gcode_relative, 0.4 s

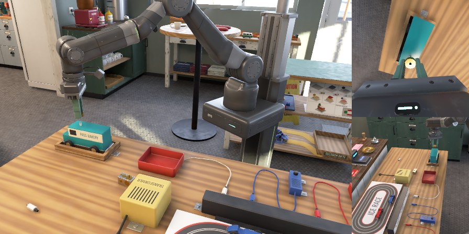R 714 -205 139, 0 0 -100, 57 82 0, 25. Base. Camera 1031 675 547, -59 -68 -43, -76 65 2

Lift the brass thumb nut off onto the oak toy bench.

G91 G1 X21.0 Y67.0 Z4.4 A0.1 B0.0 C-22.5 S19.3
